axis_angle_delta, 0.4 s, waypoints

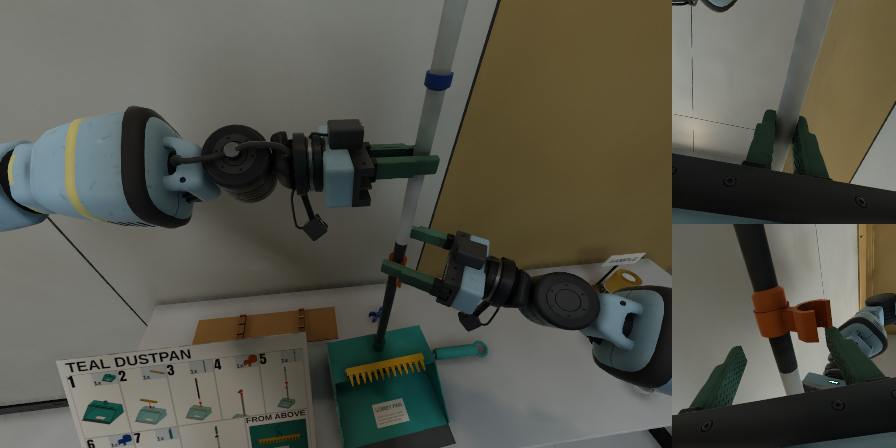R 408 -99 431, 45 89 0, -89 45 0, 80. L 407 -103 584, 12 -99 -1, 99 12 0, 18. Base. Head 0 41. Camera 114 0 739, 75 0 -66, 0 -100 0

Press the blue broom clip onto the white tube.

right position: -2.4 -4.9 -0.1; rotation: -0.83 -0.56 -0.03 2.4
left position: 0.0 0.0 0.1; rotation: -0.74 0.67 0.05 0.2; gripper: 1.2
base: 0.0 0.0 0.0
